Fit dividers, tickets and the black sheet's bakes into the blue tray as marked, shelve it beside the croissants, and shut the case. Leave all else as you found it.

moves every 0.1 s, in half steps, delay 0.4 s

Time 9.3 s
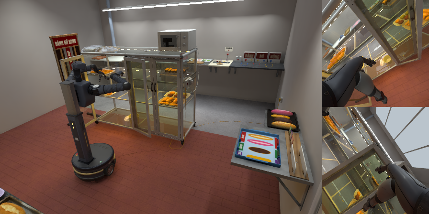C525 R366673866539571558502436577096t515488623i524605624m506606625r490540566l478539560e398667757 L296682883500600500457500410096t515512623i524395624m506394625r490460566l478461560e210652885

R497514488495510515500
R498508492498506509500
R499504496499504504500
hold
hold
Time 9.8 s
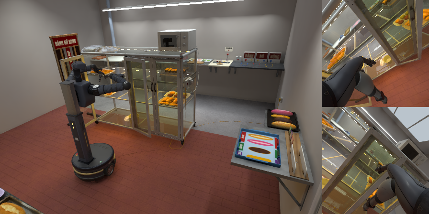C525 R364681860523585547532447579096t515488623i524605624m506606625r490540566l478539560e398666757 L296682883500600500457500410096t515512623i524395624m506394625r490460566l478461560e210652885

L472500514509500496500t500497501i500506501m500503500
L444500533519500492500t500489501i500515501m500512500
L420500546524500489500t500488501i500514501
L407500553528500486500t500487500i500510500m500512500
L402502556532500485500t500496500m500505500
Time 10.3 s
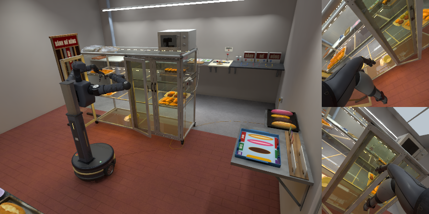C525 R364682859521587545537450578096t515488623i524605624m506606625r490540566l478539560e398666757 L296682883500600500457500410096t515512623i524395624m506394625r490460566l478461560e210652885

L404502556532500485500t500495500m500505500
L406502555532500485500t500495500m500501500e376542437
L409502553530500485500t500489500i500503500m500504500r500500499l501499499e383536425
L429500540522498489500t500497500i500501500m500502500r500501500l501500500e413530437
L454500524515498495500t500502500r500501500
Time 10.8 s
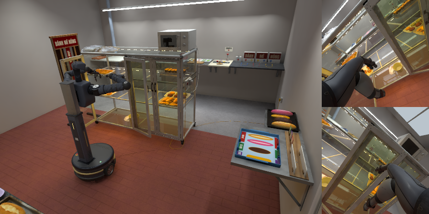C525 R363682859521587545537450578096t515488623i524605624m506606625r490540566l478539560e398666757 L275682896511597523459526413073t515498624i524411626m506408625r490460566l478461560e183660880

L482500512i500499500r500500501
L497502505502500500500t500503500
hold
hold
hold
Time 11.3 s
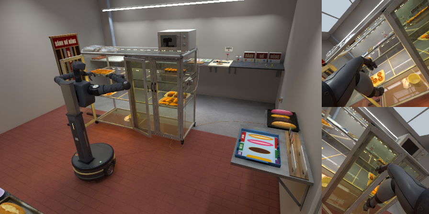C525 R363682859521586545537450578096t515488623i524605624m506606625r490540566l478539560e398666757 L255682909521587545463549421064t515492624i524413626m506412625r490460566l479461560e157669865

B500500499
B500500494
B500500487
B500500480
L502498500 B500500473
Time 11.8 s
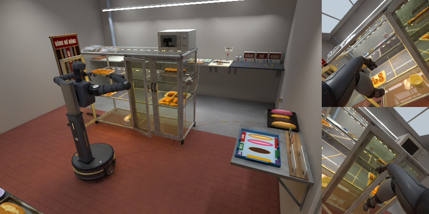C525 R364682859521586545537450578096t515488623i524605624m506606625r490540566l478539560e398666757 L255682909521586546463550422067t515494624i524412626m506412625r490460566l479461560e156670864

B500500467
R502500498 B500500461
L502500500 B500500456
B500500450
B500500444
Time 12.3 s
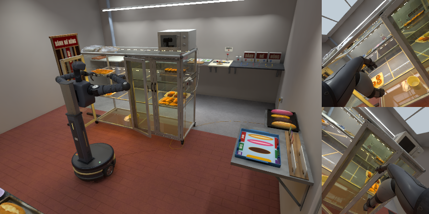C525 R368682853524586544541450576096t515488623i524605624m506606625r490540566l478539560e397666750 L263682909523587544459550424067t515495624i524412626m506412625r490460566l479461560e161670869

B500500439
R502500498 L502500498 B500500435
B500500431
L500500498500502500500 B500500427
B500500424
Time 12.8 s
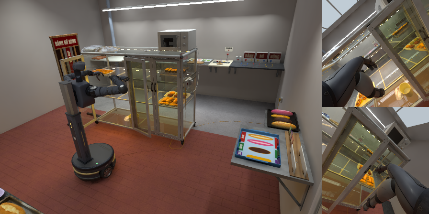C525 R382682832531586539554450568096t515488623i524605624m506606625r490540566l478539560e392666725 L288682906531587540446550432067t515495624i524412626m506412625r490460566l479461560e181670885

L500498500 B500500421
B500500419
B500500417
B500500415
B500500414
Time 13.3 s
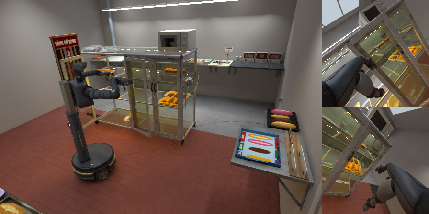C525 R395682797540587530570450551096t515488623i524605624m506606625r490540566l478539560e377666691 L324682893540587530430550449067t515495624i524412626m506412625r490460566l479461560e215670900

B500500414
B500500415
B500500416
B500500417
B500500419
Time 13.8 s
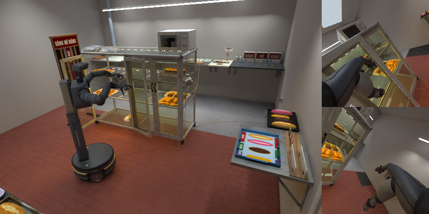C525 R398682752548587516582450527096t515488623i524605624m506606625r490540566l478539560e348666658 L360682866547587516418550473067t515495624i524412626m506412625r490460566l479461560e259670907

B500500421
B500500425
B500500428
B500500432
B500500436
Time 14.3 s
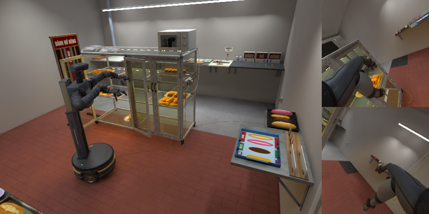C525 R387682709550587500587450500096t515488623i524605624m506606625r490540566l478539560e310666635 L387682829550587500413550500067t515495624i524412626m506412625r490460566l479461560e303670899

B500500441
B500500446
B500500452
R500498502 L498500502 B500500458
B500500463
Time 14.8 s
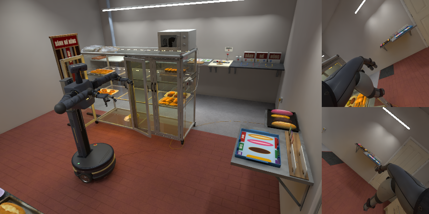C525 R368682677548586487583450477096t515488623i524605624m506606625r490540566l478539560e274666626 L399682793548587487417550523067t515495624i524412626m506412625r490460566l479461560e337670883

L500500502 B500500469
B500500476
R502500502 L500500502 B500500483
L501500504500498500500 B500500489
hold
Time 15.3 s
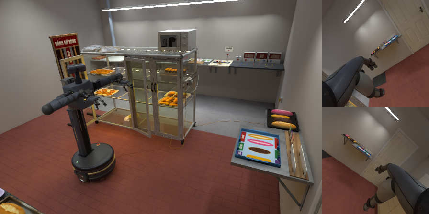C525 R350682659545586479578450463096t515488623i524605624m506606625r490540566l478539560e249666625 L401682768545587479422550537067t515495624i524412626m506412625r490460566l479461560e356670867

hold
hold
B501500500
B504500501
B510500502
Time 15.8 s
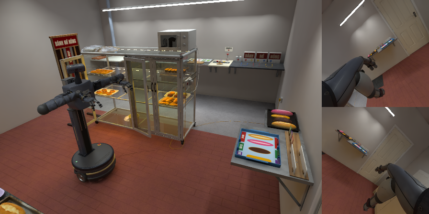C525 R344682654544586476576450459096t515488623i524605624m506606625r490540566l478539560e241666626 L401682760544587476424550541067t515495624i524412626m506412625r490460566l479461560e362670861

B515500503
B520500504
B525500506
B530500507
B535500508
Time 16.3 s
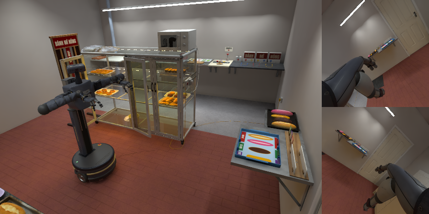C525 R346682653544586476576450459096t515488623i524605624m506606625r490540566l478539560e243666625 L403682759544586477424550541067t515495624i524412626m506412625r490460566l479461560e363670860

B539500508
B543500509
B547501510
B551501512
B555501511
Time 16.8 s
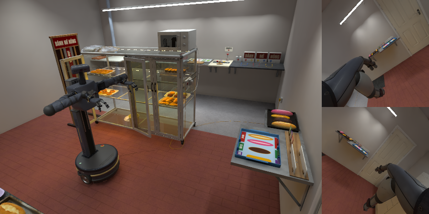C525 R363682648545586477577450461096t515488623i524605624m506606625r490540566l478539560e259666618 L417682755545586478423550539067t515495624i524412626m506412625r490460566l479461560e374670856

B559501510
B562501512
B564501512
B567501513
B569501514
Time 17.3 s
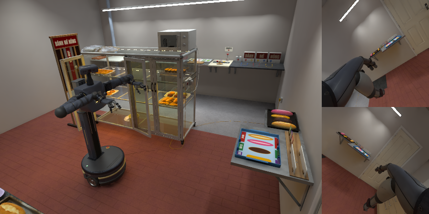C525 R392682640546586479578450464096t515488623i524605624m506606625r490540566l478539560e288666606 L442682749546587479421550536067t515495624i524412626m506412625r490460566l479461560e393670848

B571501514
B572501514
B574501515
B574501515
B575501515
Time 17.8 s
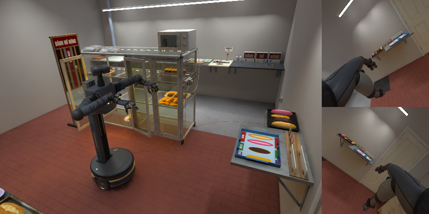C525 R431682630547586481580450468096t515488623i524605624m506606625r490540566l478539560e327666591 L475682742547587482420550532067t515495624i524412626m506412625r490460566l479461560e421670839

B575501516
B575501516
B574501515
B573501515
B572501515
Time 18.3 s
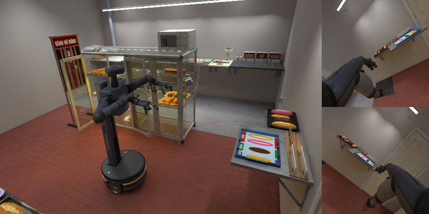C525 R474682622548586484582450472096t515488623i524605624m506606625r490540566l478539560e373666578 L512682736548587485418550527067t515495624i524412626m506412625r490460566l479461560e452670830

B571501514
B568501514
B566501513
B563501513
B561501512
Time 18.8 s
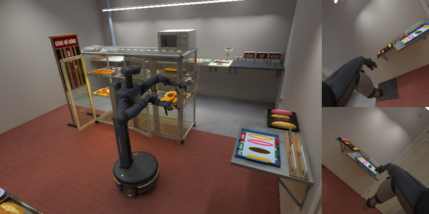C525 R517682617548587487583450477096t515488623i524605624m506606625r490540566l478539560e419666566 L549682733548587487416550523067t515495624i524412626m506412625r490460566l479461560e483670823

B557501511
B554501510
B550501510
B546500509
B542500507
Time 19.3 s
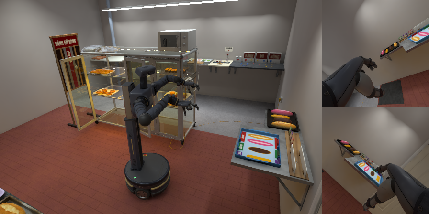C525 R556682614549587489585450481096t515488623i524605624m506606625r490540566l478539560e461666559 L581682732549587490415550518067t515495624i524412626m506412625r490460566l479461560e512670818

B538500508
B533500508
B528500506
B523500505
B519500505
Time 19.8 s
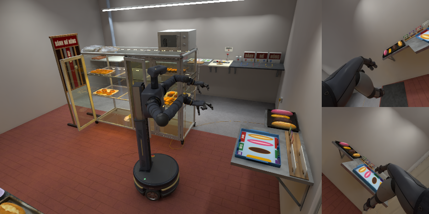C525 R583682613549587491585450484096t515488623i524605624m506606625r490540566l478539560e492666554 L605682731549587491415550515067t515495624i524412626m506412625r490460566l479461560e534670815

B514500503
B508500502
B503500501
B505500499
B511500495
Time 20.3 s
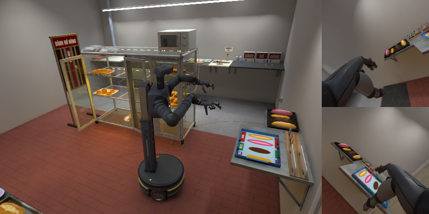C525 R598682613549587492585450486096t515488623i524605624m506606625r490540566l478539560e509666552 L617682732549587492414550514067t515495624i524412626m506412625r490460566l479461560e545670814

B520500490
B528500485
B536500480
L503502497 B543499476
R500500498 B550499473
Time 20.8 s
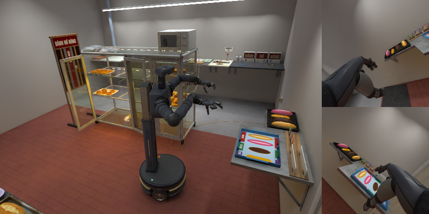C525 R601682612550586491585449486096t515488623i524605624m506606625r490540566l478539560e513666552 L620682730550586492415550514067t515495624i524412626m506412625r490460566l479461560e550670813

B556499471
B560498469
B564498466
B568498467
B570498466
